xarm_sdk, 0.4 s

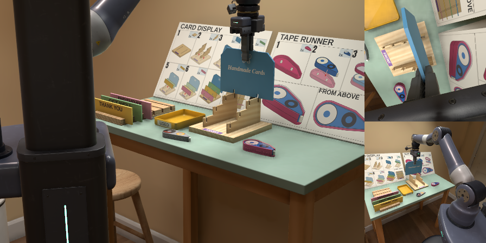R 366 -546 215, -1 0 -100, 58 -81 0, 4. Base. Camera -1267 -36 514, 94 -18 -28, -19 -98 -1
arm.set_servo_cartesian([365.7, -546.1, 215.2, -179.9, 0.4, 35.8])
arm.set_gripper_position(34)
base.move(0.0, 0.0, 0.0)

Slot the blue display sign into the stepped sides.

arm.set_servo_cartesian([365.7, -545.5, 195.5, -179.9, 0.4, 35.8])
arm.set_gripper_position(0)
base.move(0.2, 0.1, 0.0)
